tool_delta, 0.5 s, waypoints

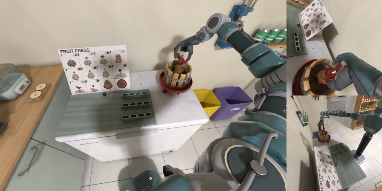R 228 358 581, 0 100 0, -73 0 68, 54, tips 14 13 125, 24 81 126, 7 84 125, -10 40 66, -21 39 60. Base. Camera 599, 0 77 63, 100 0 0

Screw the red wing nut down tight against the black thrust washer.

R499503500500500572504t501496500i499501500m500498499r500500500l499500500 B500500500
